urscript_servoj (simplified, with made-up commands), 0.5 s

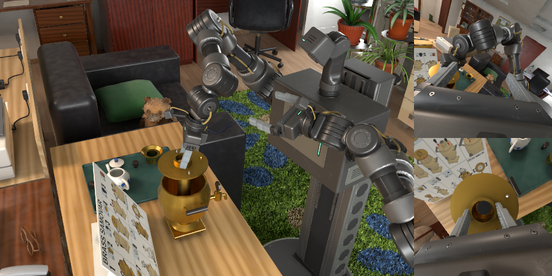R joints 136 7 -117 101 -70 26 28, 533 -109 293, 26 -13 -96, -49 -87 -1, 56. L joints 98 51 -45 142 -39 -1 -32, 362 59 503, 25 -97 -7, -93 -26 28, 110. Torso joints 641. Base. Camera 1052 829 1094, -45 -70 -56, -84 54 1
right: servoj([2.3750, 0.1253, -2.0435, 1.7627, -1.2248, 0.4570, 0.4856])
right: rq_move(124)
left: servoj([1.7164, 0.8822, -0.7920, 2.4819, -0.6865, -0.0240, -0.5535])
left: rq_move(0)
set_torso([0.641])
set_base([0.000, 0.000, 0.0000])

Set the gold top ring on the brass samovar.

right: servoj([2.3344, 0.1204, -2.0470, 1.7951, -1.2142, 0.4027, 0.5235])
right: rq_move(161)
set_base([0.000, 0.000, 0.0005])
